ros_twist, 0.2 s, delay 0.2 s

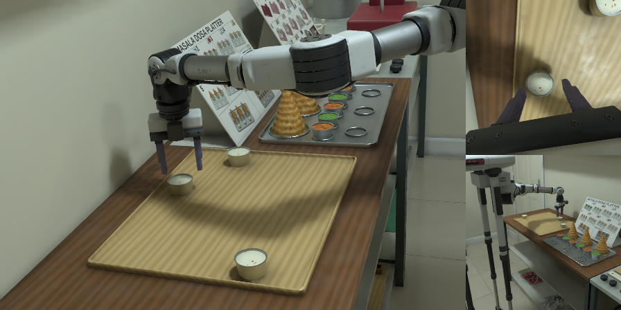R 817 150 68, 0 0 -100, -93 -38 0, 66. Base. Camera 267 1252 631, 33 -85 -41, -94 -32 -10

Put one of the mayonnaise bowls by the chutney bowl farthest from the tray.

twist: {linear: {x: 0.002, y: 0.001, z: -0.001}, angular: {x: 0.00, y: 0.00, z: 0.00}}
gripper: {position: 0.066}
cmd_vel: {linear: {x: 0.000, y: 0.000}, angular: {z: 0.00}}
